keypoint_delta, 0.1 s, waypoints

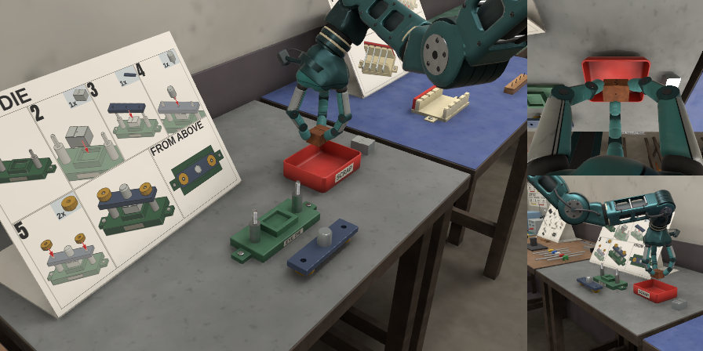R 105 459 925, 0 100 0, 94 0 34, 35, tips 0 -28 153, 26 15 152, -16 10 151. Base. Camera 549, 0 52 86, 100 0 0

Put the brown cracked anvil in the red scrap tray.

R501511500514500505486500495t500520492i476487488m510498496 B500500500
